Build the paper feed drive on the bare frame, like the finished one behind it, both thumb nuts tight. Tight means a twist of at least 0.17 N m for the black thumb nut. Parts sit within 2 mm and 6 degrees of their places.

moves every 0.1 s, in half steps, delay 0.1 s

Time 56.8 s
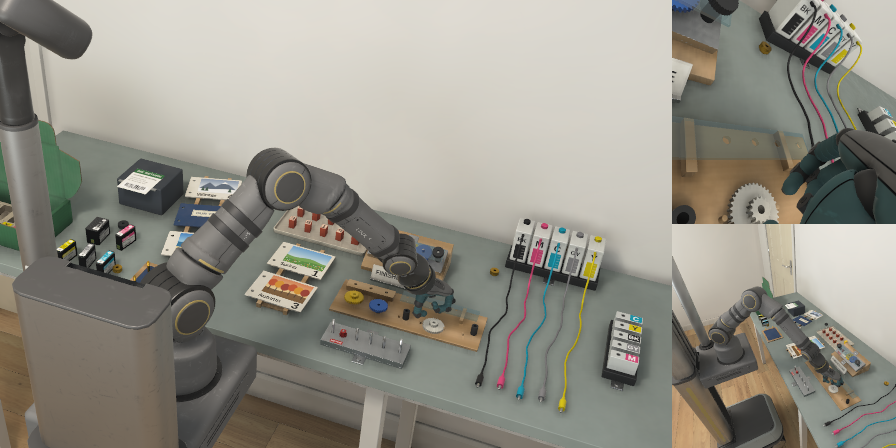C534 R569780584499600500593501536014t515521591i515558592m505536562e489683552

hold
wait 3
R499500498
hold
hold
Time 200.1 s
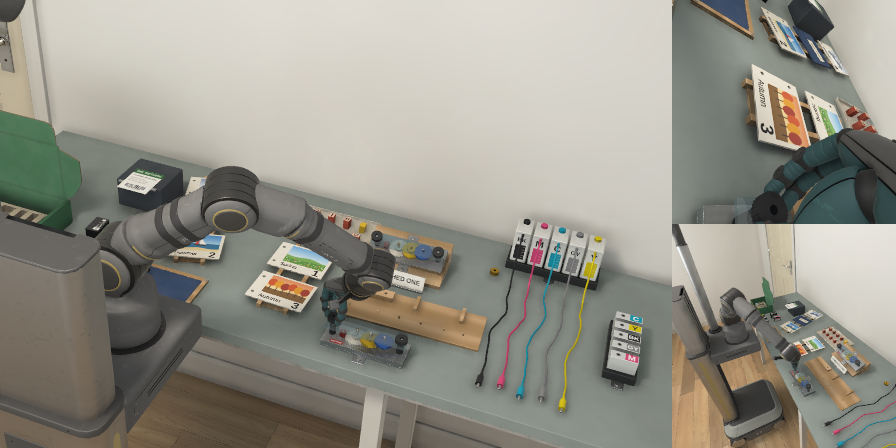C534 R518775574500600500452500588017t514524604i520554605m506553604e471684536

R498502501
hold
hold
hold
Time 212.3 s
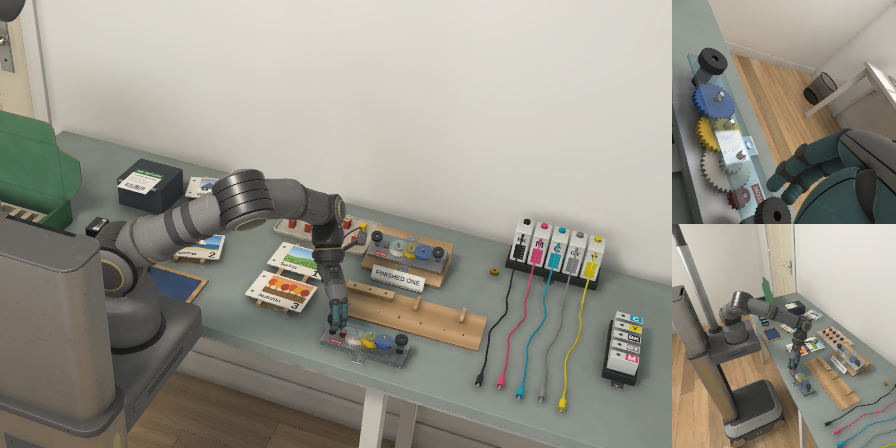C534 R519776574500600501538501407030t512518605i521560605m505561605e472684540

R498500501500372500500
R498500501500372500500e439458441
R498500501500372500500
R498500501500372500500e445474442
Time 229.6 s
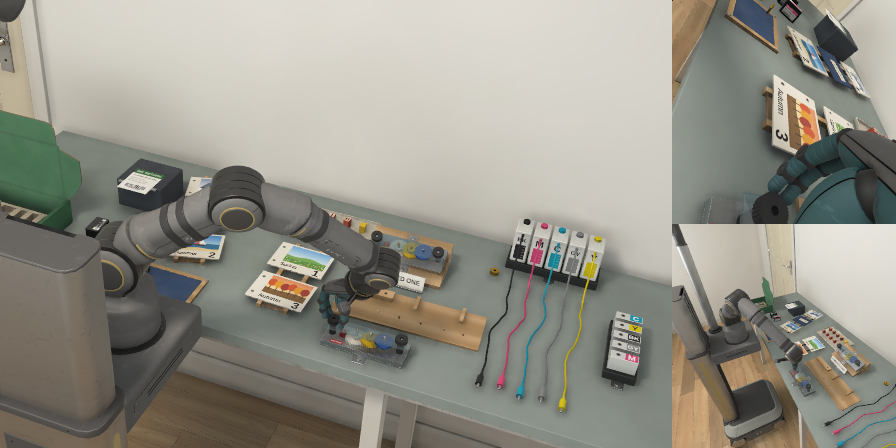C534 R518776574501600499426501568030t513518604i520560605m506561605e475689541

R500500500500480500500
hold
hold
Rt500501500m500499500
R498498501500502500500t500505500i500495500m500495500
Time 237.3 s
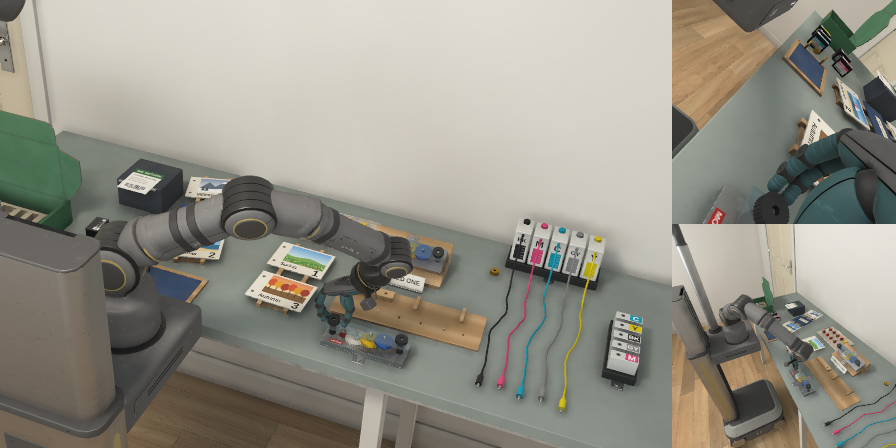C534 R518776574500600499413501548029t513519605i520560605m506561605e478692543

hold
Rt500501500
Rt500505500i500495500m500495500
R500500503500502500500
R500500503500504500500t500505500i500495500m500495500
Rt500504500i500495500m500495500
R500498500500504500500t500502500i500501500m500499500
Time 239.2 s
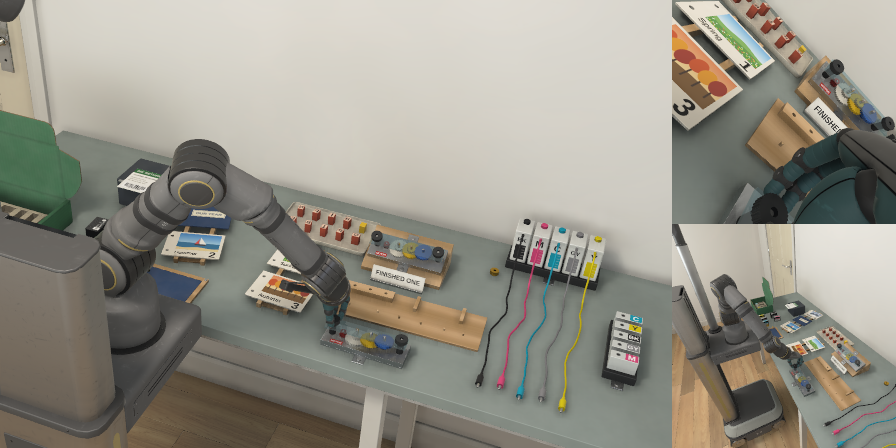C534 R518776574499600500558500582017t512524604i520553605m505553604e456671534

R497500500497588503500m499494498e494528410
R498498501498580501500
R503498500500582497500m499491496
R504498502500586497500t506519493i497488496m500490496
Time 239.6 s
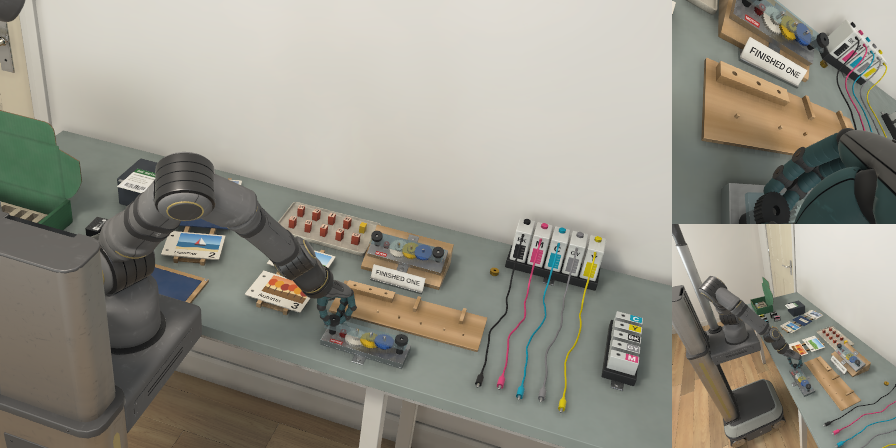C534 R518776574498600499590502543016t510526604i521555605m505555605e455674524

R504498502500588497500e532516520
R503498503500588500500t506516494i498489496m500493497
R503498503500588500500t506515495i498491497m500494498
R503498503500588500500e544522542
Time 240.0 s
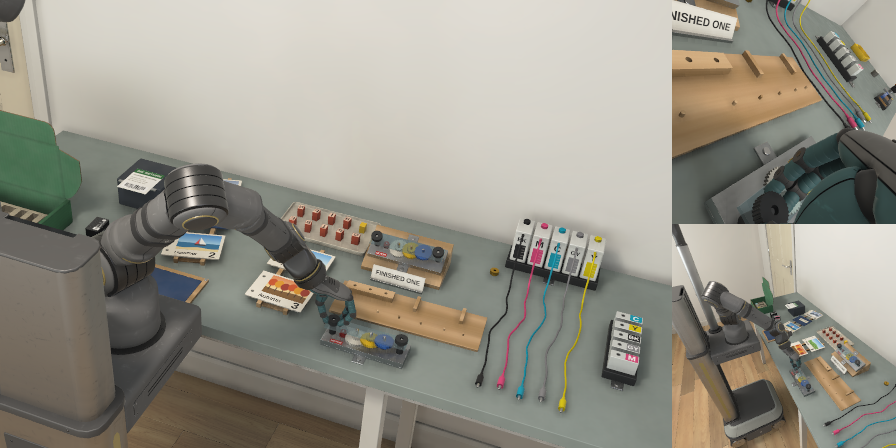C534 R518776574499600501600501490016t511526604i520554605m505553605e460677525

R501498502499588498500t506518494i498490497
R501498502497588500500t507520493m500492497
R503498500498588501500t507521492i498489496
R503498500498588501500t508521492e541538539
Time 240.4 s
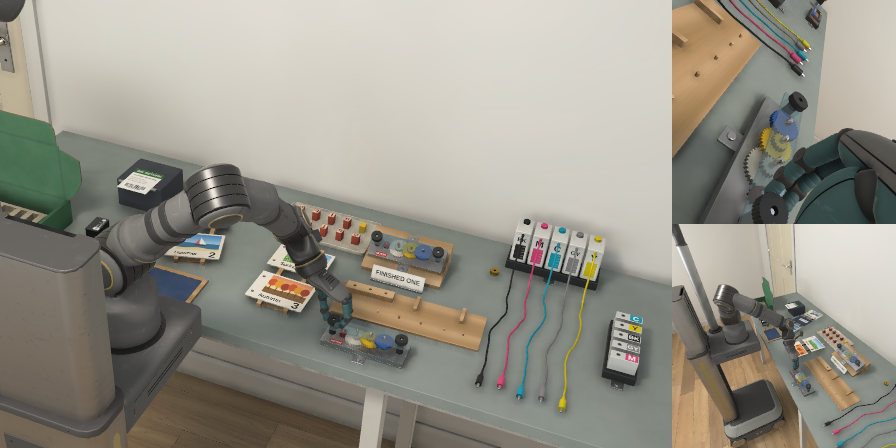C534 R518776574500600501576501435016t510525604i520554605m505553605e469682535

R503498500500588500500
R501498502499576498500
R501498502500558500500t512521492m499491496
R500500500500500500500
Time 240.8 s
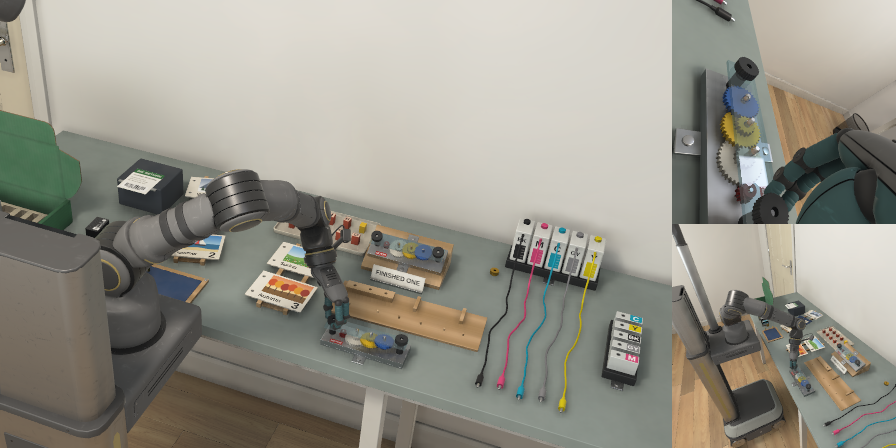C534 R518776574500600501539501408015t507525604i520553605m505554605e474687539

hold
Rt514521492
hold
hold
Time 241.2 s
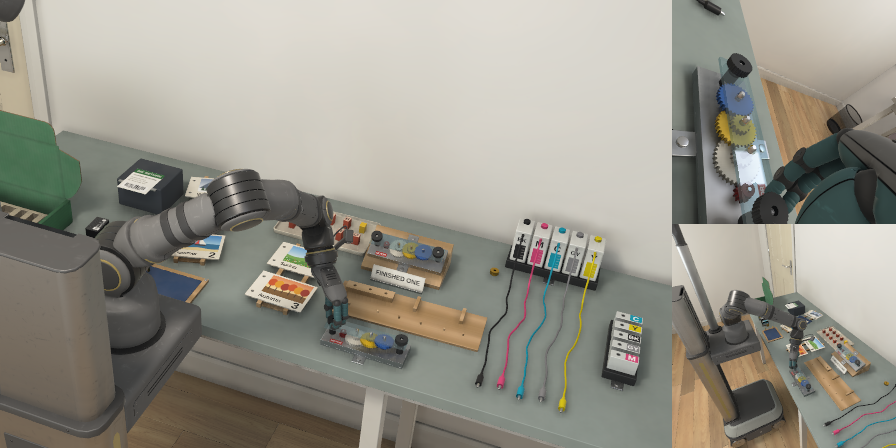C534 R518777574500600501539501408016t509525604i520553605m505553605e474687540

hold
R501498502500502500500t513530486i498485494m500488494
R504498502497504500500t513531485i498484494m500487494
Rt513532485
R504498502499506498500i497484494m499486494
R504498502500516500500
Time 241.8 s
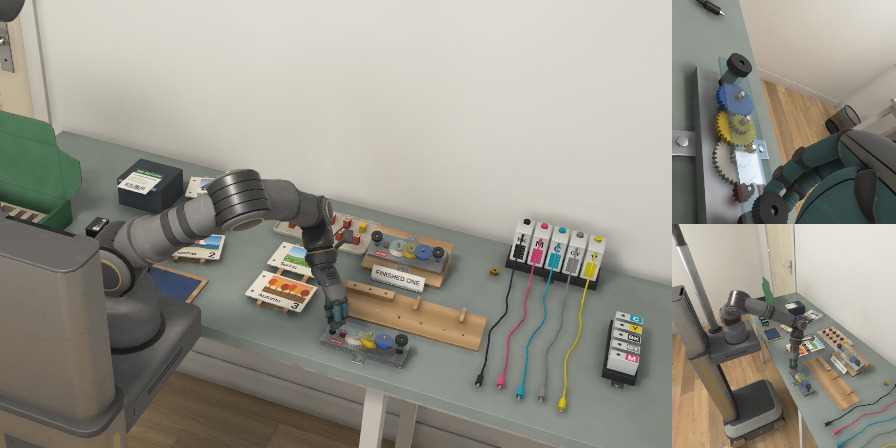C534 R518777574500600500538500408015t509526604i521553605m505553605e474687540

R504498502500526500500t514532484
R504498502500532500500
R506498501500534500500
R506498501500528500500t516531484i496483493m501488494
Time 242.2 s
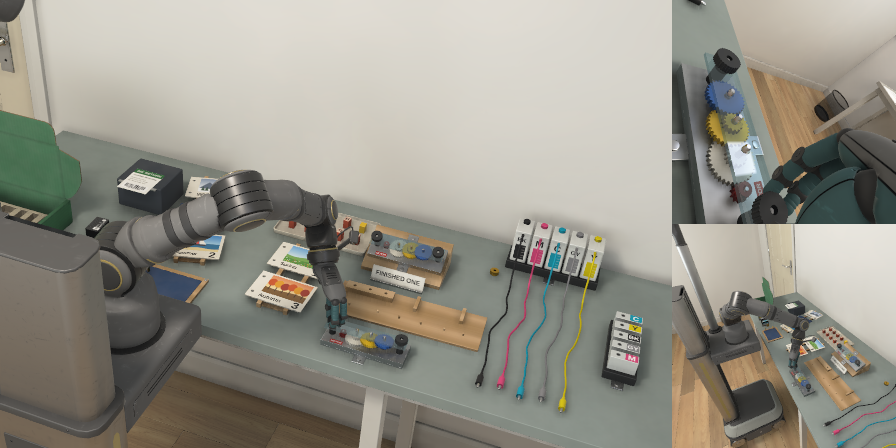C534 R518776574500600500524500403013t508527604i521553605m504552604e476689542

R506498501500522500500
R506498501500516497500
R506498501500514497500
R506498501500512500500t518532484i496482493
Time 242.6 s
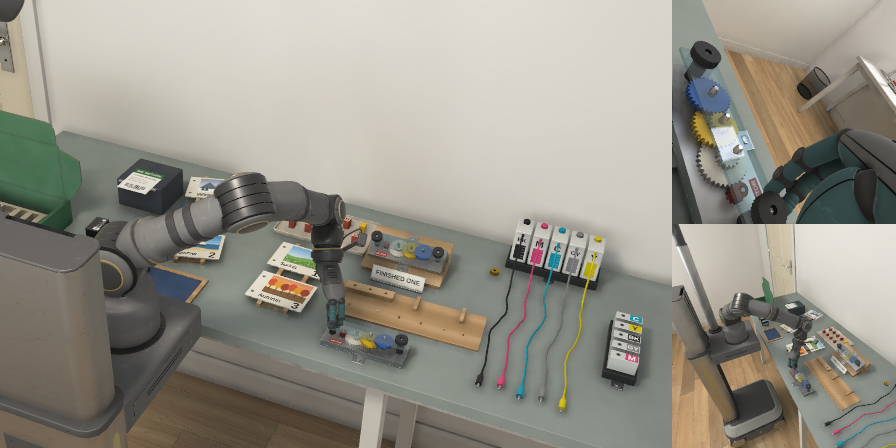C534 R518776574500600500512500401014t508526604i521553605m505552605e476690543

R506498501500514500500e507512499
R506498501500522500500t519532483
R506498501500528500500
R510498502502526499500
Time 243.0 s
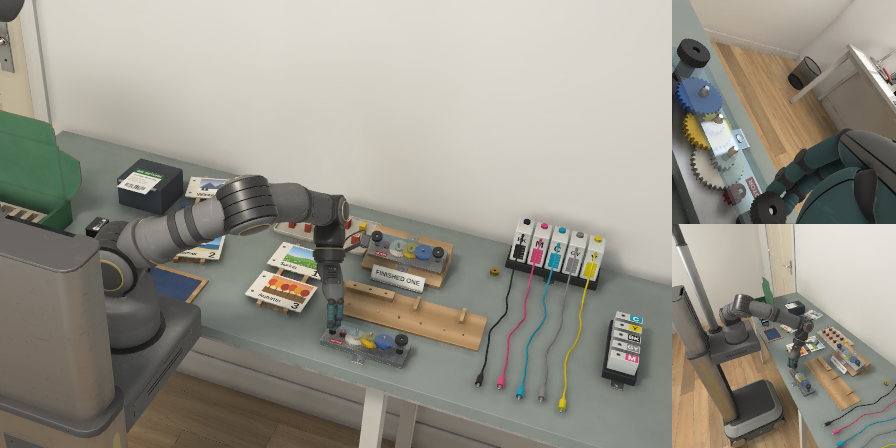C534 R517776574500600500502500400013t509527604i517554605m505550604e478692544

R511498501502520499500m499491496
R511498501500516497500
R511498501499514498500
R513498500499514498500
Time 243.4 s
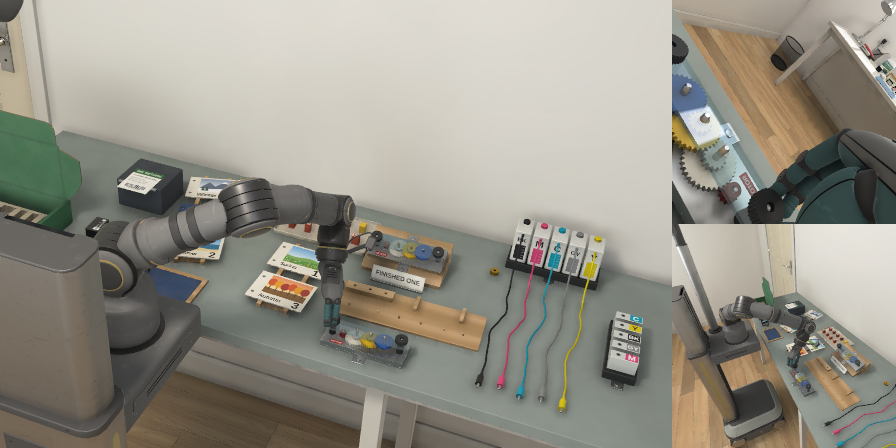C534 R517776575500600500491500400012t509528603i517555605m504549604e478693544

R512498498500512500500
R512498498502510499500
Rt508528487i501483494m501491495
hold
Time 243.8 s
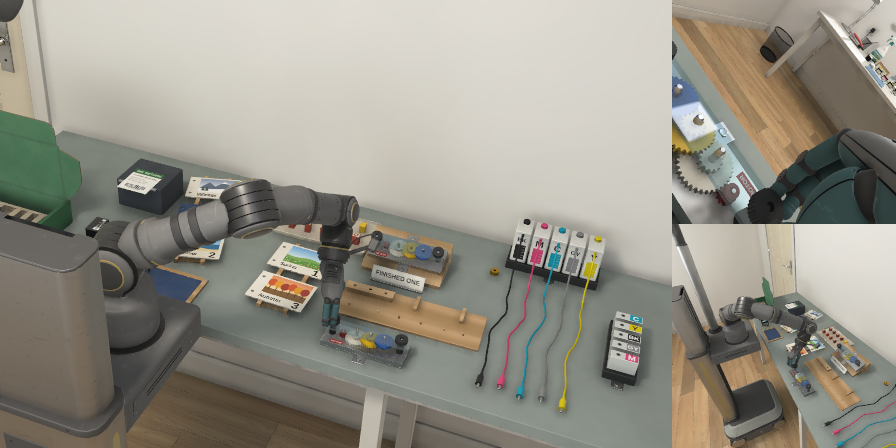C534 R517776575499600500485499401011t508528603i517555605m504549603e479694545

hold
hold
R503500500500500500500t512525488m499490494
hold
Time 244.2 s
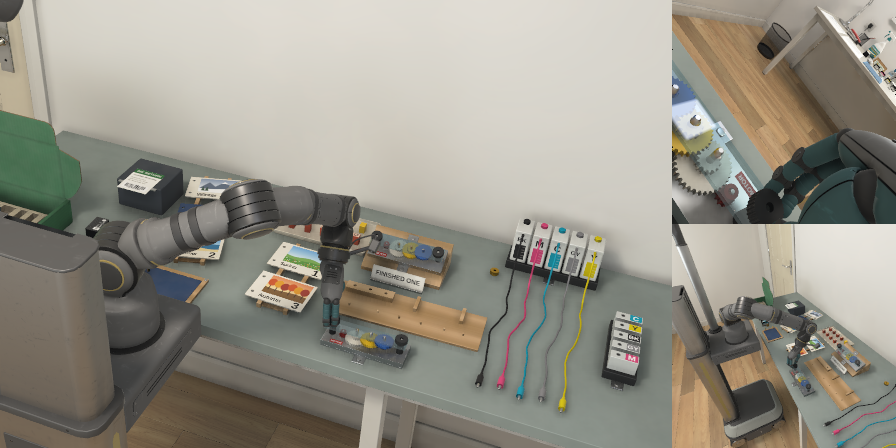C534 R517777574500600500484500401008t505531602i521553605m506549603e479694545

Rt513524488i496483493
Rt513527487i496480493m499487494
R501500502500500500500
Rt514527487
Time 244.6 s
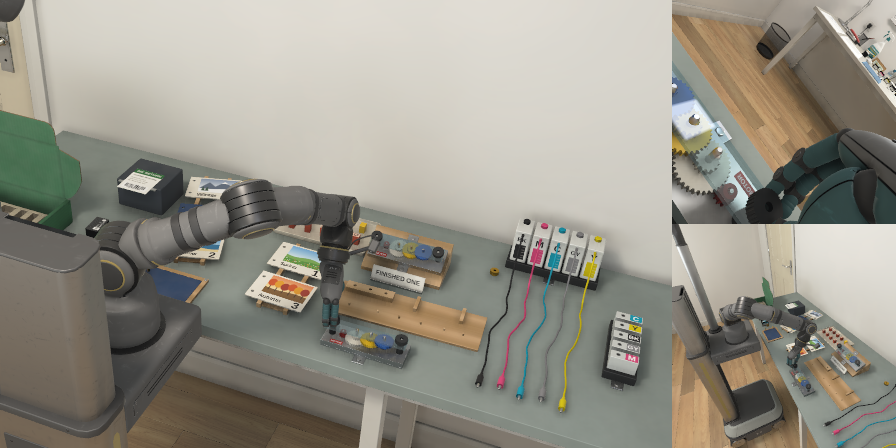C534 R517777574499600499484499401007t505532602i520553605m506548603e479694544

Ri495480492
Rt511524488i494482493m496488494
Rt508516491
Rt508514490m497489494
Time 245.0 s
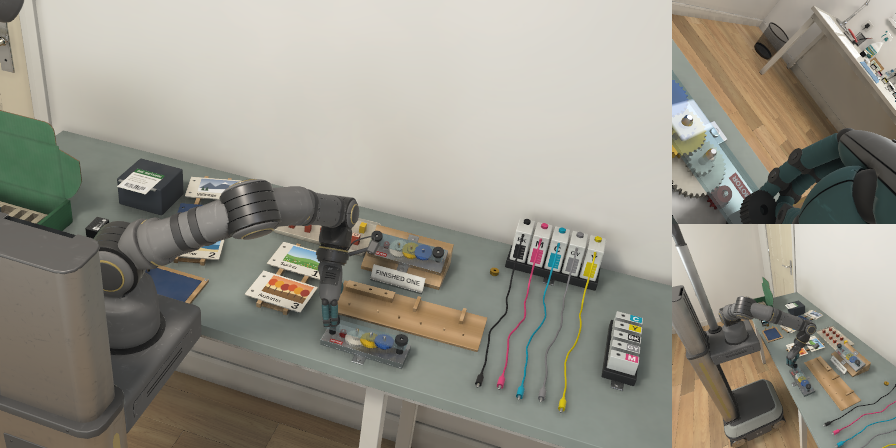C534 R516777573499600499483499401000t507544598i520549605m504547604e479694544

Rt510515490i498482493
Rm503489494
R500500510t511514491i501483493
R508498509502498499500t510505496i504489495m504494496
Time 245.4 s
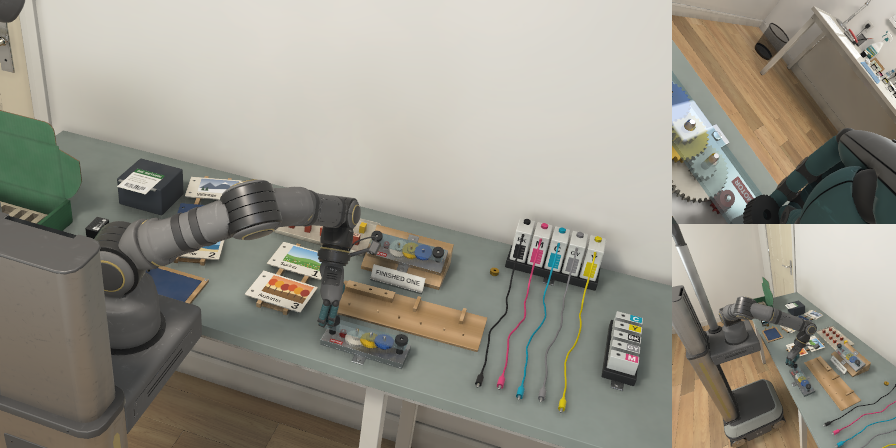C534 R517777573499600499483499401000t505543598i513549605m500547604e478694544

R514496511502496499500t506487503i505500499m504505501
R516496510502494499500t505475505i506510500m503514502
R516496510502494499500t507471506i503511500m502515502
R513498507502494499500t510471507i503511500m501511501
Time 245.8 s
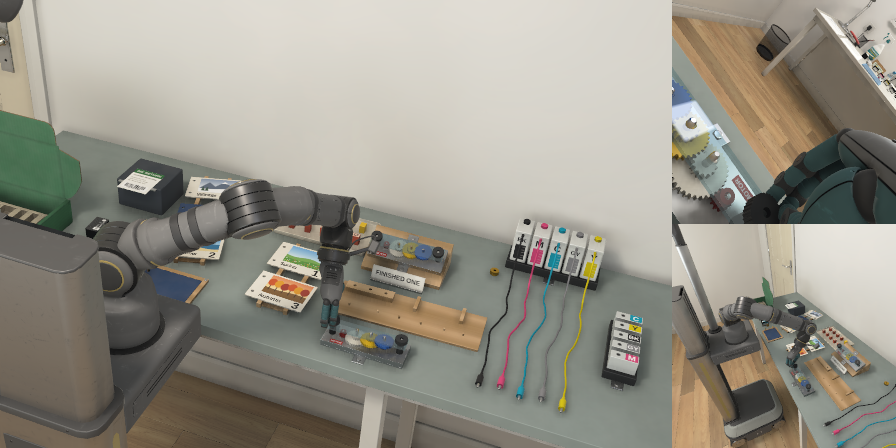C534 R517776574499600499485499401004t503538597i519554605m504555606e478693545

R509502505502496499500t513473506i501505500m501504500
R503504503500496500500t511483503i500501500
R500500503500490500500t502499501m500499500
R500500503500454500500t498507500
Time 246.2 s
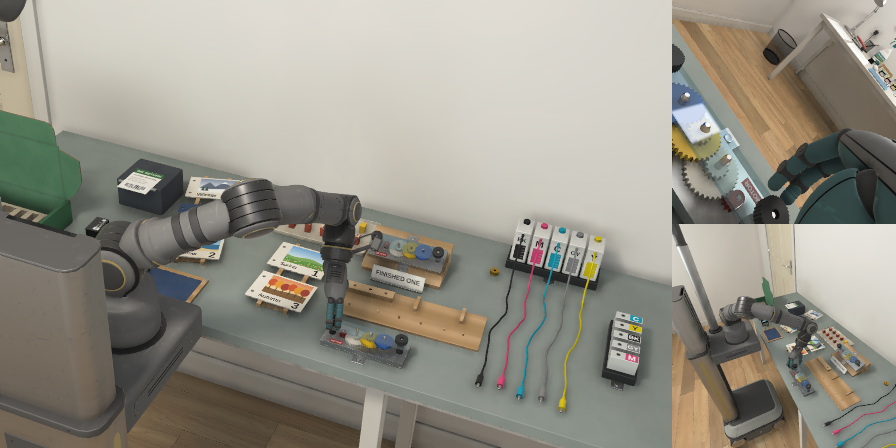C534 R519776574500600500488500401040t516509604i520561605m505562606e478693545

R500500500500416500500t496509500
R500498500500388500500m500499499e464448462
R499498498500380500500t499503500
R498498501500376500500
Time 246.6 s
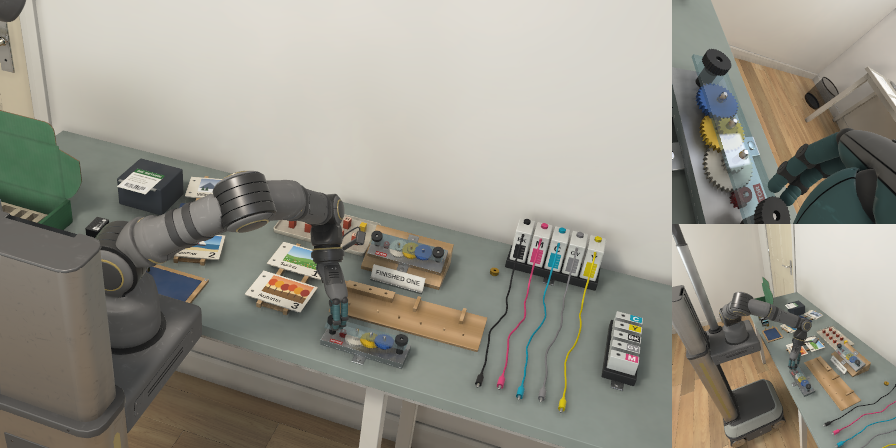C534 R519776574500600500538500408031t513517604i520560605m505561606e473685539

R498500501500384500500e447454447
R497500503500420500500
R498500501500460500500
hold
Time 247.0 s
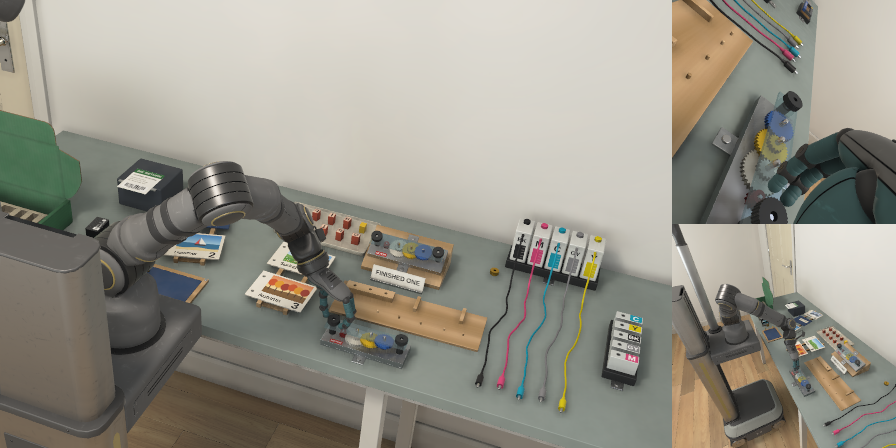C534 R518776574500600500585500448030t513518604i520560605m505560605e466679532

hold
hold
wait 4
R501500502500502500500t500504500i500496500m500495500
hold
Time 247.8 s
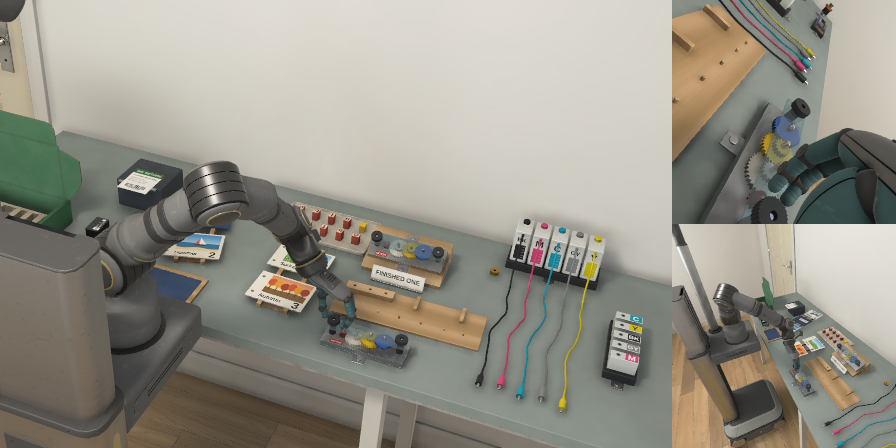C534 R519776574500600500586500450030t513518604i520560605m505560605e466679532

R501500502500504500500i500496500
R500500503500504500500t500503500i500495500m500495500
R500500503500504500500t500499500m500495500
R498502501500504500500i500495500m500495500
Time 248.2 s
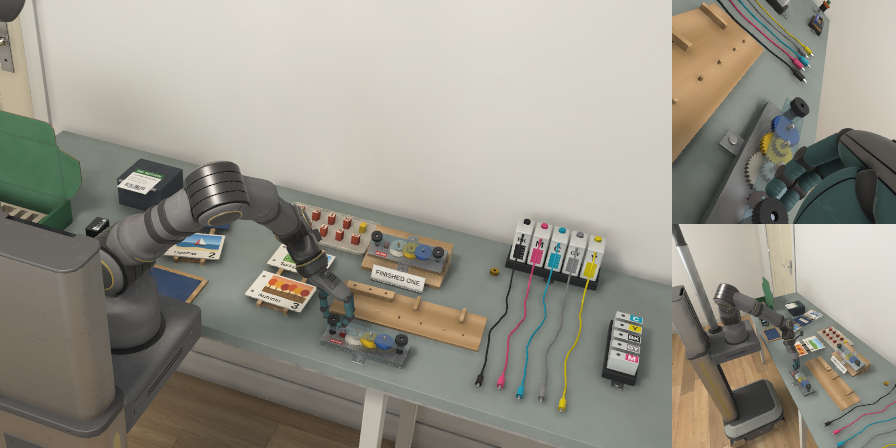C534 R519776575500600500585500447021t513521604i520554605m505554606e466680533

R498502501500504500500i500495500m501500500
R498502501500504500500i500495500m500501499
R498500501500504500500t500505499i500498499m500496498
R498500501500504500500t501518496i498492497m499489496
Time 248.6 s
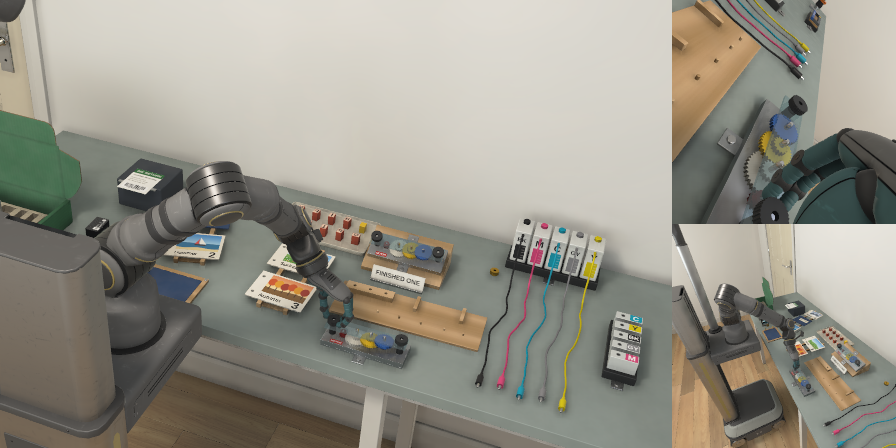C534 R519776575501600500584500445020t513520604i520551606m505554605e466680533

R498500501500504500500t503528489i497487494m499484493
R498500501500506500500t503530487i497485493m499483492
R498500501500514500500t503530487i498484493m499482492
R500500500500524500500
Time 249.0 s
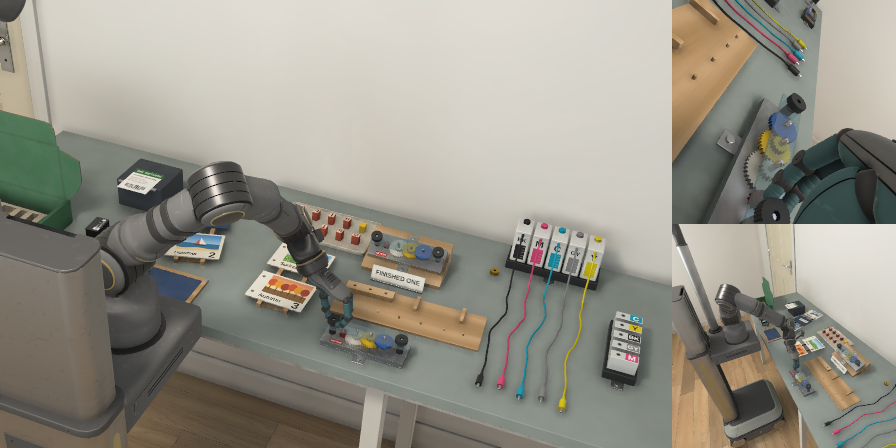C534 R519776575501600500581500442014t513524604i520550605m503553605e467680534

R499498498500532500500
R500498500500534500500
R501498502500534500500t502523491i496488495m505489494
R501500502500534500500t503522492i495489496m505489495e519518511
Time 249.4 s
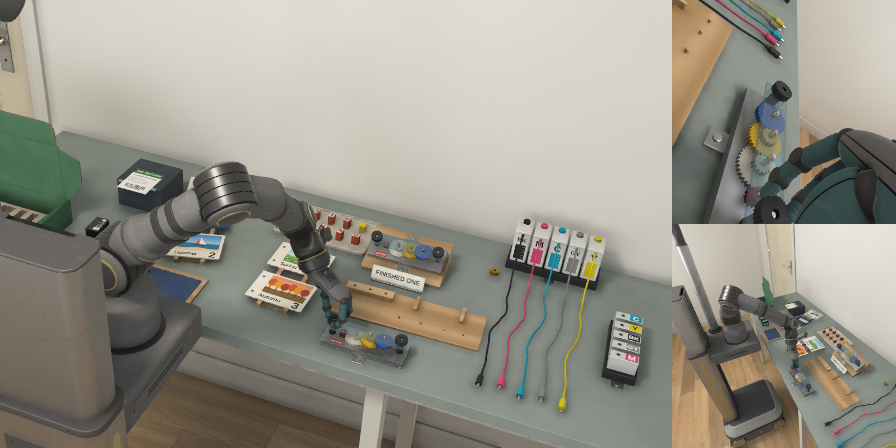C534 R518776575501600500568500427012t511525604i522549604m500550605e469682537

R501500502500536500500t504525490i495487495m504487493
R501500502500536500500t505528488i495485494m501484492
R501500502500534500500t506529487i496483493m500482491
R501500502500534500500t508529487i496484493
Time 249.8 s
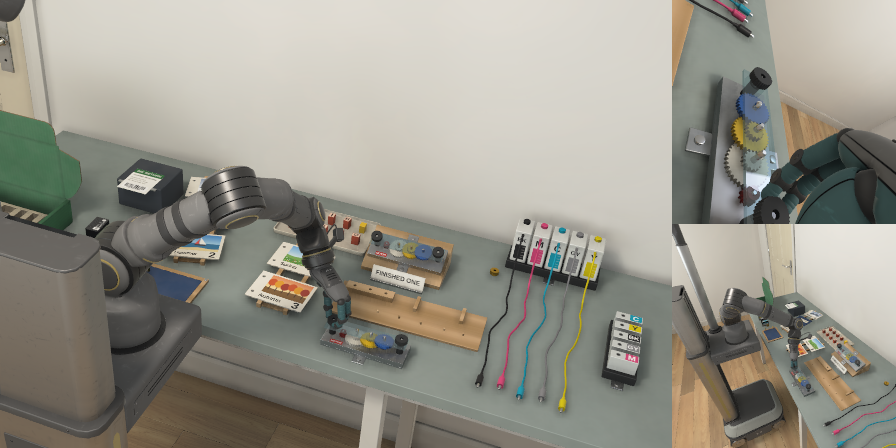C534 R519776575501600500551500414014t508525603i521549605m504552606e472685539

R500500500500534500500
R500500500500534500500
R498500501500534500500t512529487m500481490
R497500500500534500500
